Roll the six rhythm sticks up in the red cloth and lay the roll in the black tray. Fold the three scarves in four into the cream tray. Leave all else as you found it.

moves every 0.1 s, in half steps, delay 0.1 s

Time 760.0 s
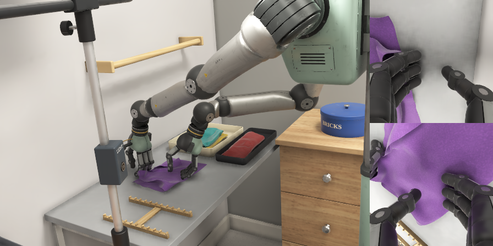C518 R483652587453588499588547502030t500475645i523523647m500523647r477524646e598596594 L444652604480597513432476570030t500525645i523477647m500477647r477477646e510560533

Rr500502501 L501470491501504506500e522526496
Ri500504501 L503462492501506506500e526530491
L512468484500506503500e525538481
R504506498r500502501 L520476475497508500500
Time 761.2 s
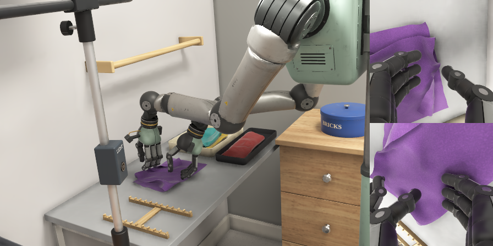C518 R484652587453588499588547502030t500475645i523523646m500523646r477523646e598596594 L456642592480597513443477579030t500525645i523477647m500477647r477477647e525583518

Rm500502501r500502501 L522510479497500498500
L516508484497500498500
L510502492
hold
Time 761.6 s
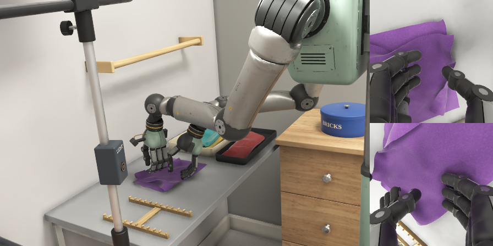C518 R484652587453588499588547502030t500475645i523523647m500523647r477523647e598596594 L461644588482598512443480579030t500525645i523477647m500477647r477477647e528587514

Rr500502501
hold
L500500500
L500504500
Ri500504501 L500508500
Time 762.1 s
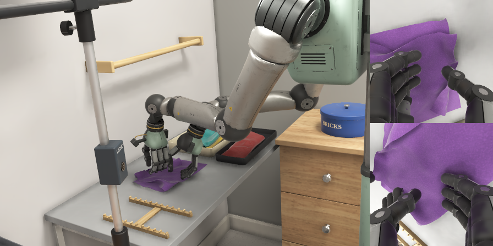C518 R484652587453588499588547502030t500475645i523523647m500523647r477523647e598596594 L461645588482598511442480579030t500525645i523477647m500477647r477477647e528587514

L501510498
L501510498
L500510500
L500510500
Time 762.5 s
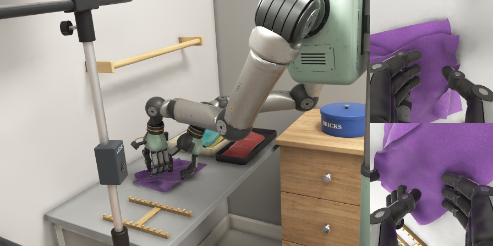C518 R484652587453588499588547502030t500475645i523523647m500523647r477523647e598596594 L461647588482598511442480579030t500525645i523477647m500477647r477477647e528587515

L498510499
L500510497
L500508500e498500499
L500510500e497500498
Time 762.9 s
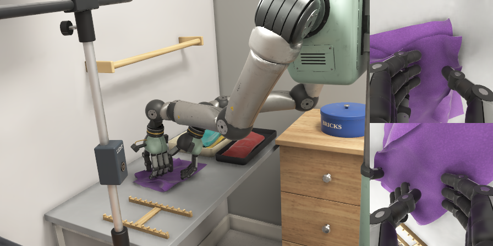C518 R484652587453588499588547502030t500475645i523523647m500523647r477523647e598596594 L461649588482598511443480579030t500525645i523477647m500477647r477477647e529586515

Ri500505501 L500510497e498500499
L501504498
hold
hold
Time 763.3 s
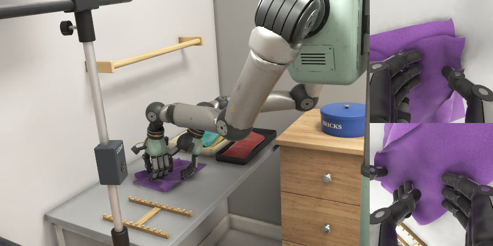C518 R484652587453588499588547502030t500475645i523523647m500523647r477523647e598596594 L461651588482598511443480579030t500525645i523477647m500477647r477477647e529587515

Rr500502500
L500498497
L495500497
L490500493
L487500491
L485500487
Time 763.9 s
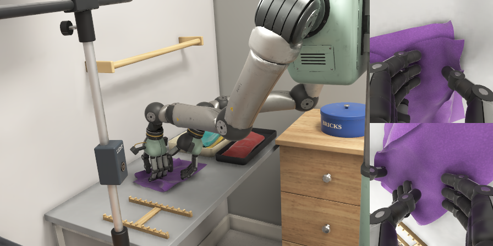C518 R484652587453588499588547502030t500475645i523523647m500523647r477523647e598596594 L459651587482598511442480579030t500525645i523477647m500477647r477477647e528587515

L486502488
Ri500505501 L487500491
L485502490
L484502488
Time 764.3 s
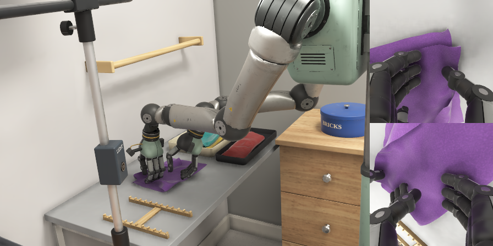C518 R484652587453588499588547502030t500475645i523523647m500523647r477523646e598596594 L456651585483598511443480579030t500525645i523477647m500477647r477477647e527586514

L485500490
L485500490
L484500488r500499500
L485500490
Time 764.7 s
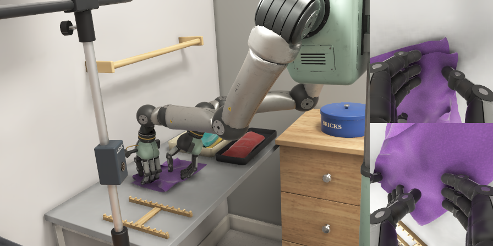C518 R484652587453588499588547502030t500475645i523523646m500523647r477523646e598596594 L453652583483598511442481579030t500525645i523477647m500477647r477478647e526586514

L491500491
Rm500503501 L496500495
hold
hold
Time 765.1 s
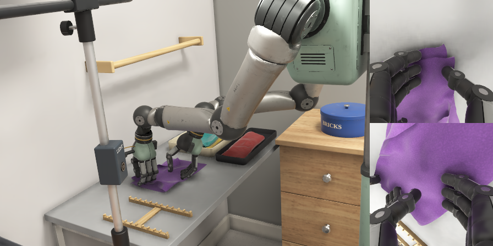C518 R484652587453588499588547502030t500475645i523523646m500523647r477523646e598596594 L451652582483598511442481579030t500525645i523477647m500477647r477478646e525586514

R503492500 L501486498
R503480502r500502501 L502472497
R504470515498506499500i500502500m500501499r500500501 L516466499502502501500
R506466529498514499500i500497499m500498499r500499499 L532468500
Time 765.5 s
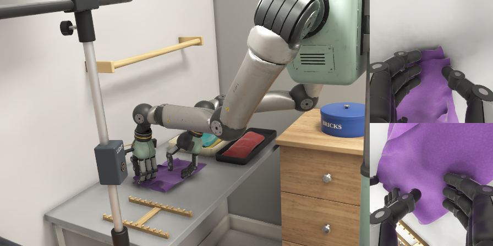C518 R484649588453588499588547502032t500475645i523527647m500525648r477525647e598596593 L451648581482598511443480579030t500525645i523477647m500477647r477477647e525587513

R509476543497522498500i500496499r500498499 L547478499503502502500
R508488552498526496500 L554490499503502502500
R504496554497528493500 L560498501503502502500
R501500550497528493500 L564498503505504503500
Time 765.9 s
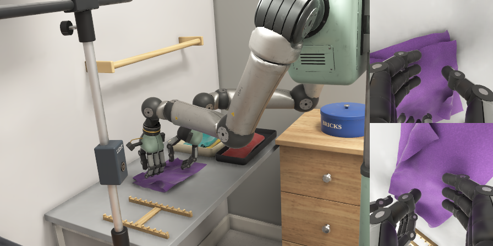C518 R485645598456590506588544486030t500475645i523524647m500523647r477523646e597596593 L461644582481597514444478580030t500525645i523477647m500477647r477477647e531592507

R498502538497522493500 L564500503506506502500
R497504532497518493500 L563502505504506501500
R495510528497518493500 L561510507504506501500
R495516524499514494500 L555518505503506500500
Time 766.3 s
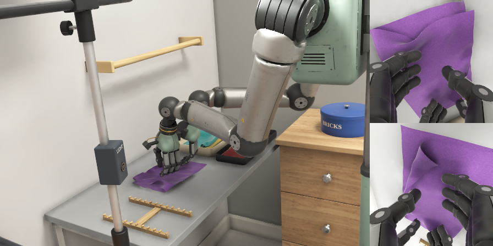C518 R485646606461592510587540472030t500475645i523524647m500523647r477523646e594594594 L473645583480596518447474581030t500525645i523477647m500477647r477477647e537595503

R497520515501508496500e486494502 L539524503503504500500e525508488
R499518509 L519526501e516504494
R499510502 L506516499
L503504500
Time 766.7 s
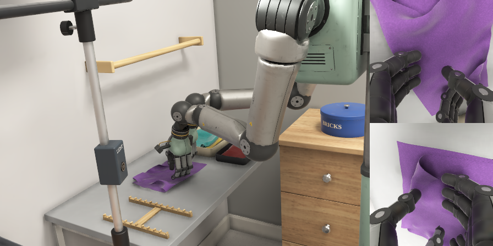C518 R484650610465593512586537466030t500475645i523524647m500523647r477523646e591593595 L482650584481596520450473582030t500525645i523477647m500477647r477477647e543597500

hold
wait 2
L501500498
L501502498
L501504498
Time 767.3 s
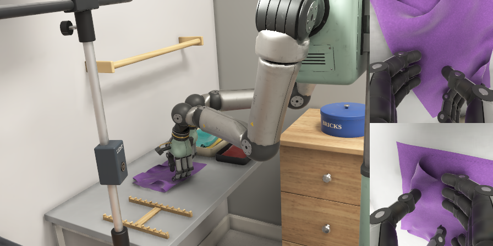C518 R484651610465593512586537466030t500475645i523524647m500523647r477523646e592593595 L482651584481596520450473582030t500525645i523477647m500477647r477477647e543597500

L501506498
L501506498
L501508498e497500498
hold
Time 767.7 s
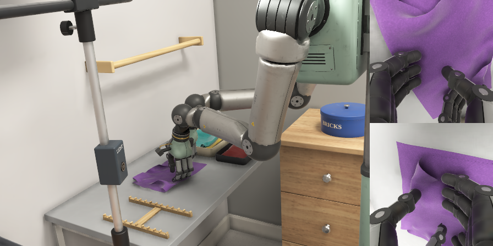C518 R484651610465593512586537466030t500475645i523524647m500523647r477523646e592593595 L482651584481596521450472582030t500525645i523477647m500477647r477478646e544597500

hold
L500504497r500497502
hold
R501498498 Lr500496502
hold
Lr500495502
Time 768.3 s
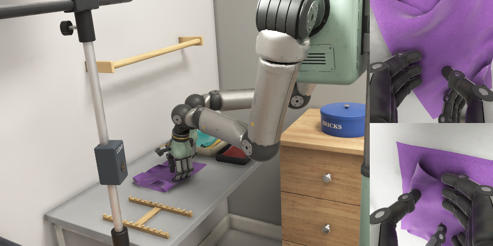C518 R484651610465593512586537466030t500475645i523524647m500523647r477523646e592593595 L482651584481596521450473582029t500525645i523477647m500478646r477479646e543597500

hold
Lr500494502
R500500500 Lm500498501
R499500504 Lr500493502
R498500510
R495502514 Lm500498500
R494504513 Lr500493502
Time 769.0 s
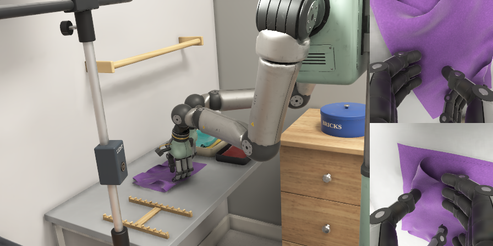C518 R483651612465593512586537466030t500475645i523524647m500523647r477523646e591592596 L482651584481596521450473582030t500525645i523477647m500477647r477478646e543597500

R494502513
R491500513 Lr500492503
R488500514
R489500512
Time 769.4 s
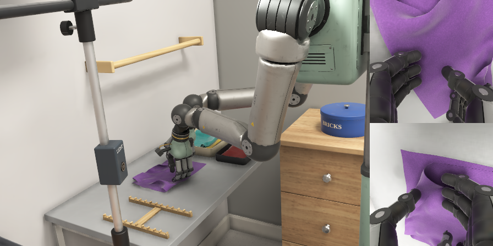C518 R482652615465593512586537466030t500475645i523523646m500523647r477523646e589591597 L482651584481596521450472582030t500525645i523477647m500477646r477478646e543597500

R489500512 Lm500500501r500492502
R489500512 Lm500501500r500491502
R489500512
R489500512
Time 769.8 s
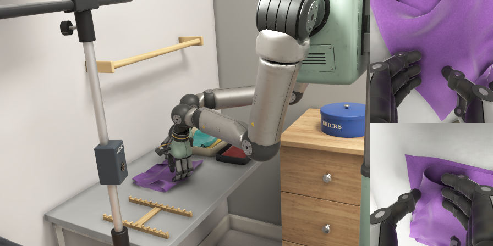C518 R479652617465593512586537466030t500475645i523523646m500523647r477523646e586590598 L482651584481596521450472582030t500525645i523477647m500477647r477478647e543597500

R488500514i500500501
R489500512 Lr500490502
R489500512
R489500512
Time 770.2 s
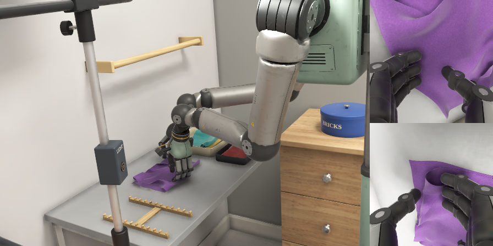C518 R476652620465593512586537466030t500475645i523522646m500523647r477523646e583588599 L482651584481596521450472582030t500525645i523477647m500477647r477478646e543597500

R490500515
R491500513 Lr500490503
R493498510i500501500 Lr500489503
R497498505
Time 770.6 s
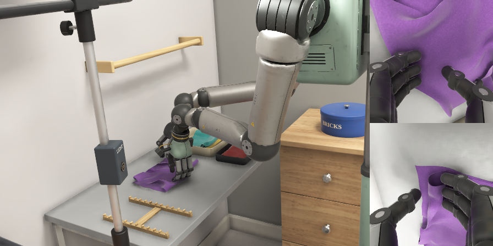C518 R474652623465593512586537466030t500475645i523522647m500523647r477523646e580585601 L482651584481596521449472582030t500525645i523477647m500477647r477478646e543597500

R498500503
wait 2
Ri500501501 Lr500489502
R499498502
R497500505
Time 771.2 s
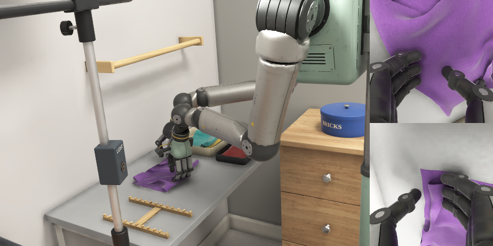C518 R473652624465593512586537466030t500475645i523523646m500523647r477523646e579585601 L482651584481596521450472582030t500525645i523477647m500477647r477478647e543597500

R494500508
R494500508 Lr500489503
R491500509i500501500
R492500511 Lr500488503
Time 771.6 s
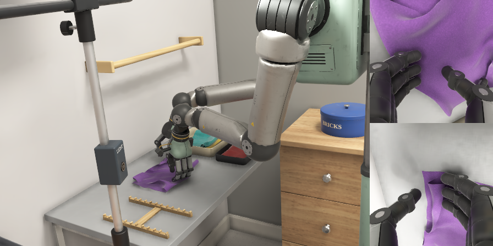C518 R472652626465593512586537466030t500475645i523523647m500523647r477523646e578584602 L482651584481596521449472582030t500525645i523477647m500477647r477477646e543597500

R491498513
R490498510
R491498509
R491498509
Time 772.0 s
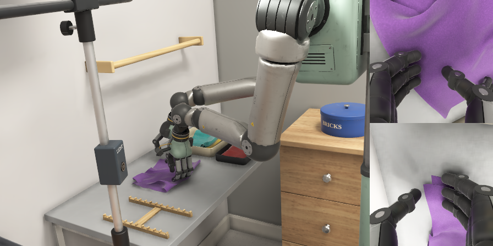C518 R470652629465593512586537465030t500475645i523523647m500523646r477523646e574581603 L482651584481596521449472582030t500525645i523477647m500477647r477477647e543597500

R491500509i500499500
R491498509
R493498510
R493500510
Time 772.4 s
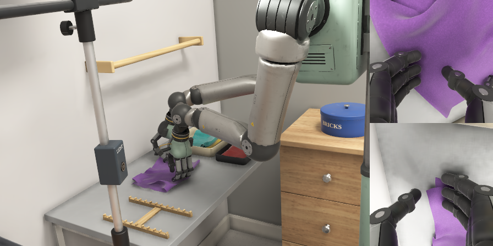C518 R468652631465593512586537466030t500475645i523523647m500523646r477523646e572579604 L482651584481596521450472582030t500525645i523477647m500477647r477477647e543597500

R494500505 Lr500488502
R495498504i500501500
R499498502
hold
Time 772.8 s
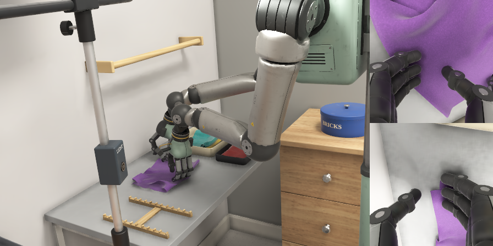C518 R466652632465593512586537465030t500475645i523522647m500523646r477523646e570577605 L482651584481596521450472582030t500525645i523477647m500477647r477477646e543597500

hold
R501482498
R505466496
R519464479
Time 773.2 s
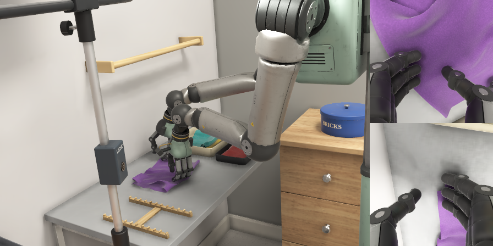C518 R466649633465593512586537466030t500475645i523523647m500523646r477523646e570577605 L482651584481596521449472582030t500525645i523477647m500477647r477476646e543597500

R538472460 Lr500489503
R550482450
R557492447
R555496446e554542469 Lr500490503
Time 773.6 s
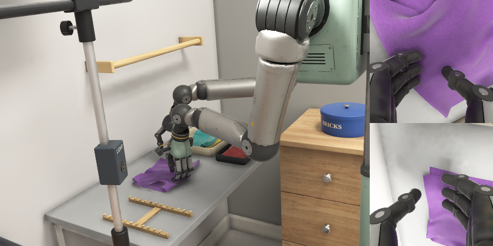C518 R475645624465593512586537466030t500475645i523523647m500523646r477523646e579584602 L482651584481596521449472582030t500525645i523477647m500477647r477476647e543597500

R554498445500500500500e553538466
R554506445
R549516451
R535528468 L502506497
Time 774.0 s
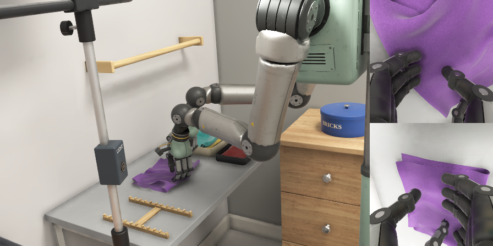C518 R486645612465593513586538466030t500475645i523523647m500523646r477523646e592593596 L482651584481596521450472582030t500525645i523477647m500477647r477477647e543597500

R515530486
R506520495
hold
Lr500491502
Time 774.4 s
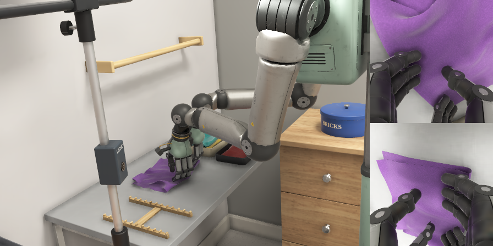C518 R490650609465593512586537466030t500475645i523523647m500523646r477523646e597595596 L482651584481596521450473582030t500525645i523477647m500477647r477476647e543597500

L501506496
hold
R500500500
R500502500
R501502498 Lr500492502
R501502498
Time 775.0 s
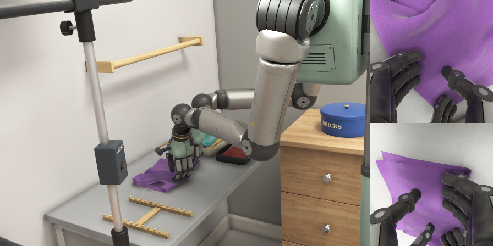C518 R490651609465593512586537466030t500475645i523523647m500523646r477523646e597595596 L482651584481596521450473582030t500525645i523477647m500477647r477476647e543597500

R501502498 Lr500492501
R501502498
R500502497 Lr500493501
hold
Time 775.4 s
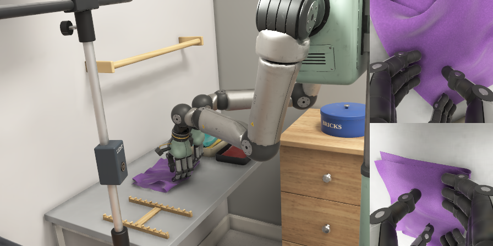C518 R490652609465593512586537466030t500475645i523523647m500523646r477523646e597595596 L482651584481596521450473582030t500525645i523477647m500477647r477476646e543597500

Lr500493502
hold
L502506497
R505500496 L505506493r500494502
R509500494 L509504491
R516500492 L514504490
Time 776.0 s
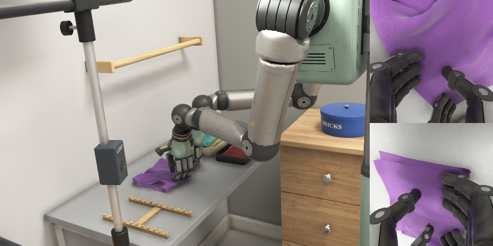C518 R490652609465593512586537466030t500475645i523523647m500523646r477523646e598595596 L482651584481596521450472582030t500525645i523477647m500477647r477477646e543597500

R520502489 L517504490
R522502486 L518506488
R522502486 L518506488
R521504488 L518506488
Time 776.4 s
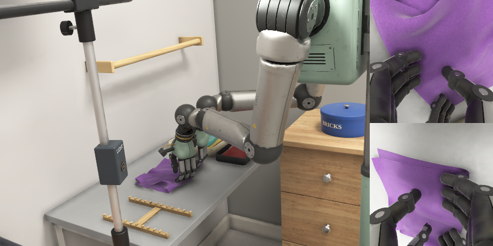C518 R494652606465593512586537466030t500475645i523522646m500523646r477523646e601596596 L485651582481596521450472582030t500525645i523477647m500477647r477477646e545598497

R520504489 L518508488
R521506488i500503501 L519508487
R521508488 L519508487
R522508489i500505502m500502501 L518508488r500491503
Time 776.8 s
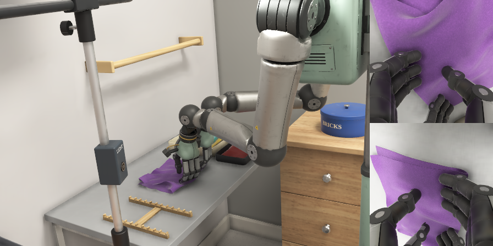C518 R498652604465593512586538466028t500475645i523520646m500521646r477522646e605597595 L488651580481596521450472582030t500525645i523477647m500477646r477479646e546599494

R524508487i500506502m500503501r500502501 L518508488r500490503
R522510486i500507502m500504501 L519508487
R522510486i500509502m500505501r500503501 L519508487m500499500r500489503
R520512489i500510503m500506502 L515508489
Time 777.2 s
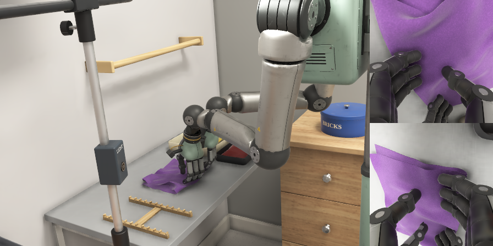C518 R503653601464593513586538466027t500475645i523518645m500520645r477520646e610598595 L492651578481596521450472582029t500525645i523477647m500478646r477479646e547600491

R516512492i500511503r500505502 L511508491r500488503
R511510495m500507503
Ri500513504m500508503r500506502 Lm500498501r500487503
Ri500513503m500508502
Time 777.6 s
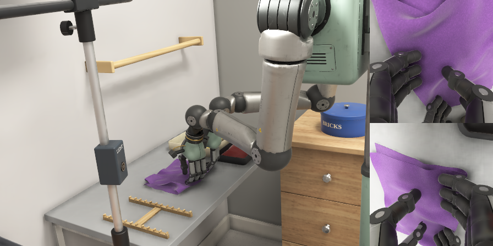C518 R504652600464593513586538466027t500475645i523519645m500520646r477521646e612598595 L493651578481596521449472582030t500525645i523477647m500478646r477479646e548600490

Ri500514503m500509502r500506501
Rm500509502r500506501 Lr500486504
R506502499i500514503m500509502r500507501e504488505 L503498495e500490500
R506488499i500515503m500509502e504472505 L503482495e501474498
R503474500r500504501e503460507 L502470497m500500499e502462501
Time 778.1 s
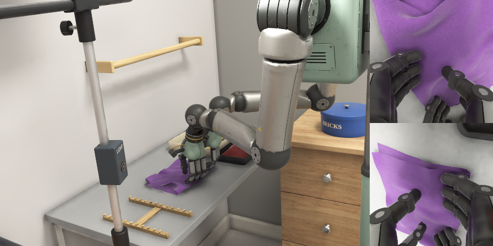C518 R505651600465593512586537466034t500475645i523528648m500527648r477527647e612595595 L493650577481596520449473582031t500525645i523477647m500476647r477469649e548597490

R501466498m500499500r500498500e500462503 L503466500m500501500r500501499e502462501
R501472498i500495499m500495498r500496499e499472502 L503472500m500501500r500509497e500472503
R501488498i500490498r500496499e499488502 Lr500510497
Ri500490498m500496499e497498500 Lr500507498
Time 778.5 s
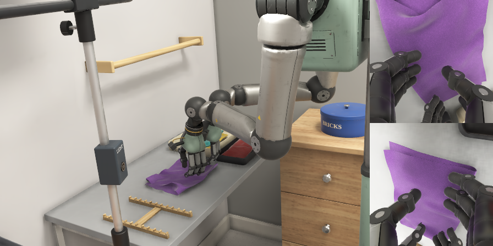C518 R505646600465593512586537466032t500475645i523529648m500525647r477524647e613590596 L493644577481596520450473582030t500525645i523477647m500477647r477473647e548592490

hold
Rr500499500 L501498498
hold
Ri500499500
Le492502494
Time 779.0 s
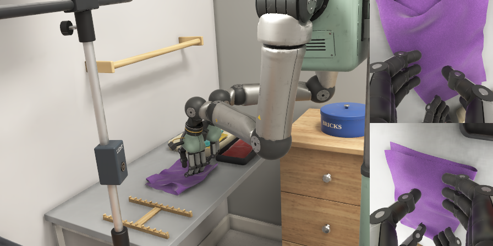C518 R505646600465593512586537466030t500475645i523524647m500523647r477523647e613590595 L493645577481596520450473582030t500525645i523477647m500477647r477476647e548592490

Le486502488
Le488500486
R500498497500502500500t500499499i500501500m500501500r500501500 L498498499t500501500i500499500m500499500r500499500
R502498497498508499500t500496499i500504500m500504500r500504500 L494498501498504499500t500505500i500496500m500495500r500496500
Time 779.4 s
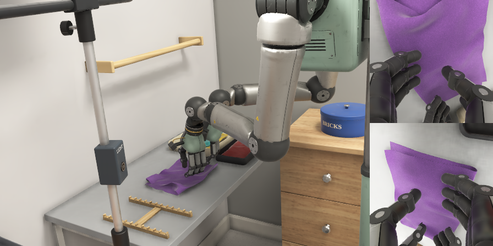C518 R505646600465593512586537466030t500475645i523523647m500523647r477523647e612590595 L493645577481596520450473582030t500525645i523477647m500477647r477476647e546592487

R505496496496514499500t500495500i500505500m500505500r500505500 L490496508496510499500i500495500
R507494493492522497500t500496500 L482494512493516500500
R507494493491530496500 L472492515491520499500i500498500
R507494490489534495500 L470492515490522498500r500499500
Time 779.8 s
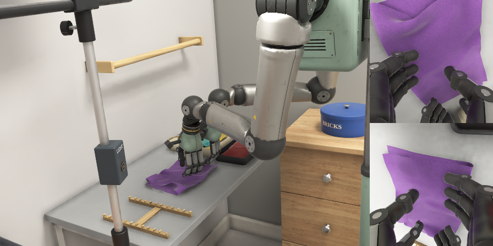C518 R506645599468594513581534453038t500471645i523528647m500528647r477528647e612591591 L490644579483597518457477587039t500529645i523472647m500472647r477473647e543591492

R509492491489536495500 L470492515488522499500
R507492490489534495500 L471492516490522500500
R507494490489534495500 L473492518490524500500
R505494489491534496500 L474492516488524499500
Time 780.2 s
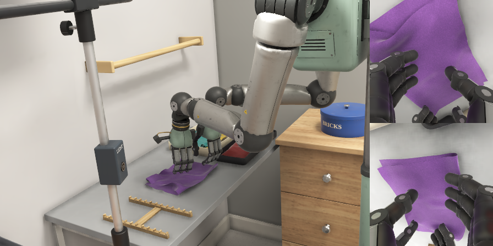C518 R507644598474596512569527433040t500471645i523528647m500528647r477528647e610592586 L484643583486598513471484594040t500530645i523472647m500472647r477472647e538588498

R505494486491534496500 L476494517490522498500
R505496486491534496500 L480496518492522497500
R504496488492534497500 L485498514495524497500
R502496487492536497500 L488498511495524497500
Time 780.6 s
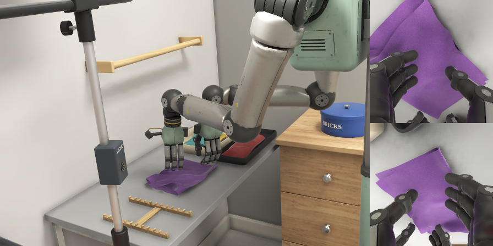C518 R508643596480597511550520416040t500471645i523528647m500528647r477528647e608592581 L478642587489599507487491599040t500530645i523472647m500472647r477472647e532584506

R500498486492536497500 L489498512495524497500
R500500483491536499500 L488498514496524495500
R500498483491534499500 L488498514496522495500
R500500483492534497500 L491500513495522497500
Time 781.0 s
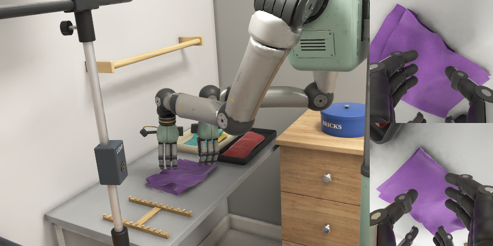C518 R508643593485598510525513404040t500471645i523528647m500528647r477528647e606592579 L475642589494600505506495600040t500530645i523472647m500472647r477472647e529581511

R499500484494534498500 L493500510495522497500
R498500482494536498500 L495500511496524495500
R498500482492536497500 L495500511496524495500
R495502479492536497500 L495504511495522497500
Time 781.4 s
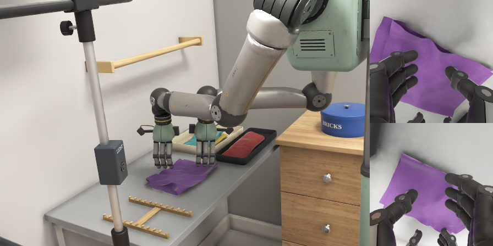C518 R508644589489599508495507400040t500471645i523528647m500528647r477528647e603592577 L473643593499600502525499597040t500530645i523472647m500472647r477472647e524575518

R493504478494536498500 L495504511497522498500
R490504473496536499500 L496506512498522496500
R487506469494534501500 L499508509498522496500
R486508468494534501500 L500508507498522496500
